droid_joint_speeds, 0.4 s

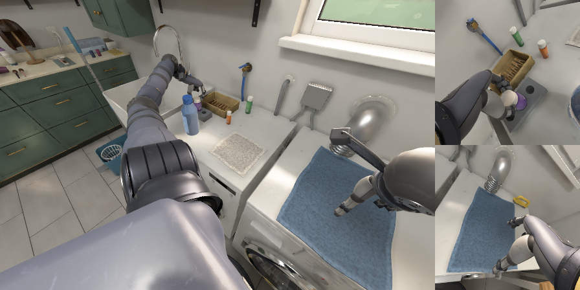R joints 104 12 -90 116 -113 95 -77, 439 49 197, 0 0 -100, 100 0 0, 96, tips 15 -12 123, 24 105 124, 6 106 125, -10 40 66, -22 39 60. L joints -12 75 42 46 89 -77 -54, 344 791 104, 0 0 -100, -100 0 0, 33, tips 15 -21 124, 24 -68 125, 6 -70 125, -10 -43 56, -22 -42 51. Torso joints 678. Base. Head 62 47. Camera 88 71 539, 32 60 -73, 88 -47 0

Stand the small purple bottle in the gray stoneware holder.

[0.00, 0.00, 0.00, 0.00, 0.00, 0.00, 0.00, 0.00, 0.000, 0.000, 0.000, 0.000, 0.000, 0.000, 0.000, 0.000, 0.000, 0.000, 0.000, 0.000, 0.000, 0.000, 0.000, 0.02, -0.03, -0.04, -0.01, 0.00, 0.03, -0.02, 0.81, 0.000, 0.000, 0.000, 0.000, 0.000, 0.000, 0.000, 0.000, 0.000, 0.000, 0.000, 0.000, 0.000, 0.000, 0.000, 0.000, 0.000, 0.000, 0.000, 0.00, 0.00]
